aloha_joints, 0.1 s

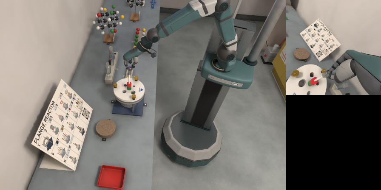R joints 59 19 105 15 -1, 370 -497 322, 2 -6 -100, 52 -85 6, 0, tips 15 36 124, 17 54 125, 6 45 63. Torso joints 700. Base. Camera 1262 -127 1173, -64 -20 -74, -35 93 5
[1.038, 0.334, 1.835, 0.266, -0.016, 0.00, 0.015, 0.036, 0.124, 0.017, 0.054, 0.125, 0.006, 0.045, 0.063, 0.700, 0.000, 0.000, 0.000]

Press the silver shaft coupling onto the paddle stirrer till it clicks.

[1.037, 0.352, 1.839, 0.244, -0.047, 0.01, 0.017, 0.047, 0.121, 0.018, 0.046, 0.122, 0.006, 0.045, 0.063, 0.700, 0.000, 0.000, 0.001]
